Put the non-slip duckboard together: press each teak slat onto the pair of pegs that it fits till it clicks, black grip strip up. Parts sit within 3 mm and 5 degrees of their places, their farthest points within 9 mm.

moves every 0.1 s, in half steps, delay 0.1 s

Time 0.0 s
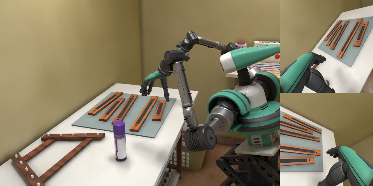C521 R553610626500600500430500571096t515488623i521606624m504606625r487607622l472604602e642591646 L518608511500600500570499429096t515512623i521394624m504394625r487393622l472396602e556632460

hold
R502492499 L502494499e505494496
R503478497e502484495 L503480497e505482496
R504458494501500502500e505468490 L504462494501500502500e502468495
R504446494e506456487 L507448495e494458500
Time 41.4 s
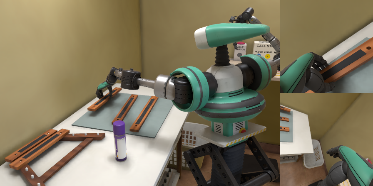C521 R637582647500600500451500587096t515488623i521606624m504606625r487607622l472604602e704593601 L440659646501599510592503460044t516484625i521425626m504426626r487426621l473429609e487599549

L467468391
L466480387501500502500
L466488387501500502500
L464494387501502504500
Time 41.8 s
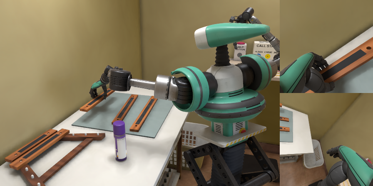C521 R637582646500600500451500587096t515488623i521606624m504606625r487607622l472604602e704593601 L434652625498599511591506459044t516484625i521426625m504426626r487426621l473429609e476593526

L464496387501502504500t499481496r500502500
L464496386501502504500
L464498386
L464498387501502504500
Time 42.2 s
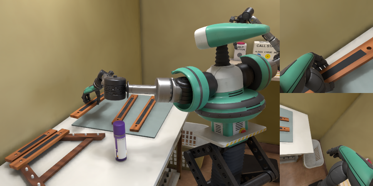C521 R637582646500600500451500587096t515488623i521606624m504606625r487607622l472604602e704593601 L427651602496599513591509459044t515484624i521426625m504426626r487425622l473429609e473595503

L467498389
L466498387501500504500
L464498387503500503500
L464498387501502504500
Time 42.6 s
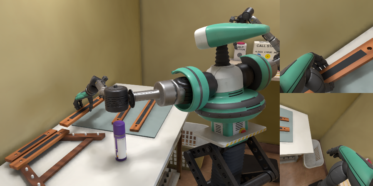C521 R637582646500600500451500587096t515488623i521606624m504606625r487607622l472604602e704593601 L419651579494599514590512458044t515484624i521426625m504425626r487425622l473429609e477599483

L464498387501502504500e539524425
L464498387501500504500e545530431
L464500387501500504500
L465496389503502503500
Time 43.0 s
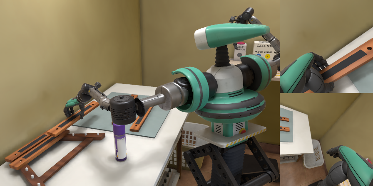C521 R637582646500600500451500587096t515488623i521606624m504606625r487607622l472604602e703594601 L412651557491598515589515458044t515484624i521426625m504425626r487425622l473429609e485604467

L465502385501502504500
L464500387501500504500
L465502389501500504500e538516463
L465506389501500504500e532520472
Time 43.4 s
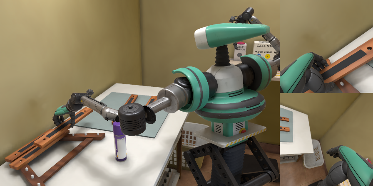C521 R637581646500600500451500587096t515488623i521606624m504606625r487607622l472604602e704593601 L405651534489598517588517457044t515484624i521426625m504425626r487425622l473429609e493608456

L465512389501500504500e528520477
L468520399501500504500
L475528418
L482532445499500504500
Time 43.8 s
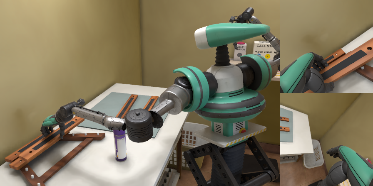C521 R637582646500600500451500587096t515488623i521606624m504606625r487607622l472604602e704593601 L398654512487597518588520457044t515484624i521426625m504425626r487425622l473429609e499611451

L493530473499500503500
L499520492
hold
L501500502t500482497i500509499m501507498r501503499
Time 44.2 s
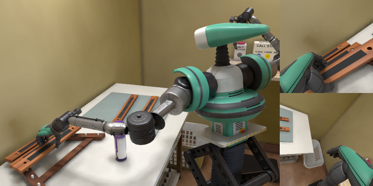C521 R637582646500600500451500587096t515488623i521606624m504606625r487607622l472604602e704593601 L396660505486597518588521457044t515484624i521426625m504425626r487425622l473429609e500613451

hold
hold
L502504499
L502508499501500502500
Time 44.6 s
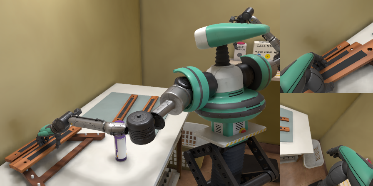C521 R637581646500600500451500587096t515488623i521606624m504606625r487607622l472604602e704593601 L396660505486597518588521457044t515484624i521426626m504426626r488425622l473429609e500613451

L502514499
L500516500
L500516500
L500512500
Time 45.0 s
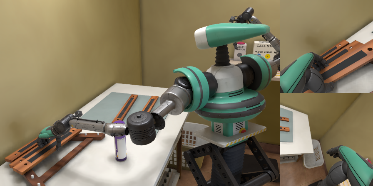C521 R637581646500600500451500587096t515488623i521606624m504606625r487607622l472604602e704593601 L396663505485597518587522457044t515484624i521426626m504426626r488425621l473429609e501613450

L500508500
hold
hold
L502500499501500502500
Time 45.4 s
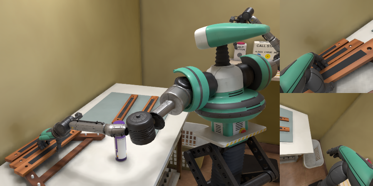C521 R637582646500600500451500587096t515488623i521606624m504606625r487607622l472604602e704593601 L396665505485597518588522457044t515484624i521425626m504426626r488425621l473429609e500613451

hold
hold
L500500500
L500502500t500491499i500505499m500504499r500501500
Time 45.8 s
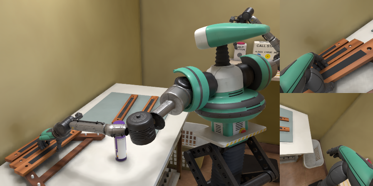C521 R637582646500600500451500587096t515488623i521606624m504606625r487607622l472604602e704593601 L396665505485597519587522457044t515484624i521425626m504425626r488425621l473429609e500613451

Lt500500501i500501500m500501500r500501500
L500502500t500501500i500499500m500499500r500499500l500499500
Lt500501500i500498500m500498500r500498500l500498500
L502498499500498500500t500501499i500498500m500497500r500497500l500497500
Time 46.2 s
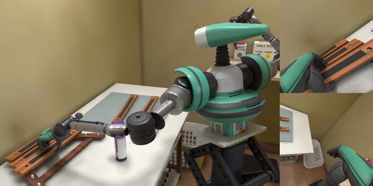C521 R637582646500600500451500587096t515488623i521606624m504606625r487607622l472604602e704593601 L396665505484597519587522457046t515486625i521424626m504426626r488425622l473429609e500613451

L504490499499498496500t500502500i500497500m500496500r500497500l500496500
L509484497497500492500t500505500i500494500m500492500r500494500l500491500
L516482497494500489500t500502500i500495499m500493499l500489500
L521486495493500487500i500497499m500496500
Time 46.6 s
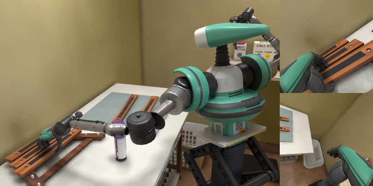C521 R637582646500600500451500587096t515488623i521606624m504606625r487607622l472604602e704593601 L397664505486598518588520457053t515488624i521420626m504421626r488421622l473424609e501612450

L522490496493500486500m500500499
L521494495492500484500m500502500
L522496496492500484500e500496500
L520504497493500486500e500498500
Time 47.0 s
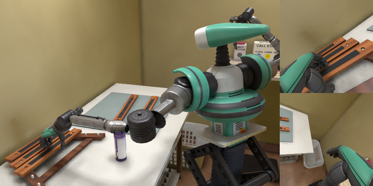C521 R637582646500600500451500587096t515488623i521606624m504606625r487607622l472604602e704593601 L401662504496599513590509457057t515489624i522417625m504417625r488417622l473416609e501610450

L518516496496500489500e500500500
L512526498497500491500e499500503
L508536497e497502503
L505544496e497502503
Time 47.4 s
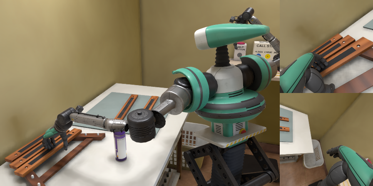C521 R637582646500600500451500587096t515488623i521606624m504606625r487607622l472604602e703593601 L405663503503599510590502457057t515489624i522417625m504416624r488417622l473416609e500610450

L503546497498500494500
L505546496m501503503
Li499501500m501503504r499500501
hold
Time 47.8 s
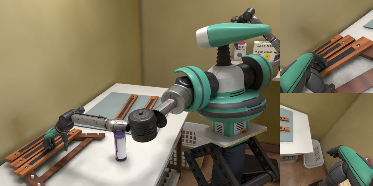C521 R638582646500600500451500587096t515488623i521606624m504606625r487607622l472604602e704593601 L405664503499600510590505457057t515489624i522418625m503416623r488418621l473416609e501610450

Li499501501m501503505r499499501
hold
L505542496t500501500i500499500m502502505r499497500l500499500
L505530496i500498500
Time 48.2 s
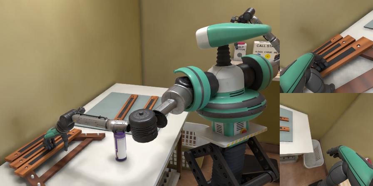C521 R638582646500600500451500587096t515488623i521606624m504606625r487607622l472604602e704593601 L405664503498599510590506457056t515489624i521418626m503417624r487418622l473415609e501610449

L505514496m502501505r500498500l500499500
L508486504r501500500
L514462516498500488500
L528448549500498494500e496492501
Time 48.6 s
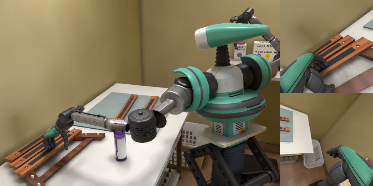C521 R637582646500600500451500587096t515488623i521606624m504606625r487607622l472604602e704593601 L406662503503600509590501457058t515490624i521417626m505417628r487415622l472414609e501610449

L544448576m499500498e496494501
L556462597499496498500m499499497e493494505
L558476603499496498500
L560490604500496500500
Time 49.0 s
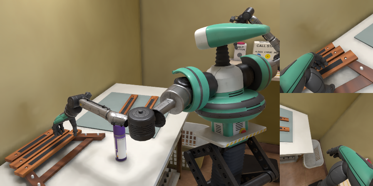C521 R637581646500600500451500587096t515488623i521606624m504606625r487607622l472604602e704593601 L415652519504600509591500460058t515490624i521417626m504417626r488416622l472414609e500608450

L560494604502496499500
L560496604502494499500
L561498606e460492536
L561500606500496500500e458492544
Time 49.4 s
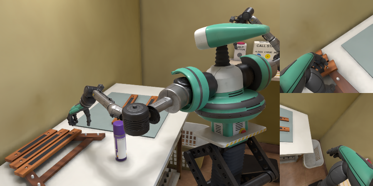C521 R637581646500600500451500587096t515488623i521606624m504606625r487607622l472604602e703593601 L426651540503600509593501463058t515490624i521416626m504417626r488416622l472414609e496605453

L561500606500494500500e457488551
L560500604e452484562
L560500604502496499500
L560500604500496500500
